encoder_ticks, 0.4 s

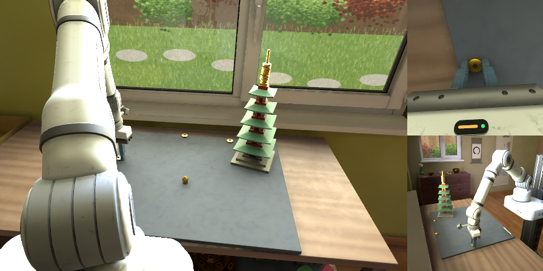R joints -21 55 91 0 34 24, 606 212 27, 0 0 -100, -5 -100 0, 24. Torso joints 486. Base. Camera -159 -167 600, 86 7 -51, 10 -99 2
1807,2671,3088,2046,2433,2325,24,486,0,0,2048

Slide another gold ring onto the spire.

1845,2587,3121,2047,2483,2286,22,486,0,0,2048
